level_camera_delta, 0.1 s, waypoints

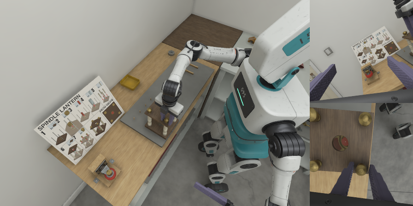R 74 811 466, 0 100 0, 79 0 -62, 38. L 135 697 82, -83 7 55, 53 40 75, 128. Base. Camera 1012, 1 82 58, 100 -2 0

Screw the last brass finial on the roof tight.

R500500500500501500480 L500500500 B500500500
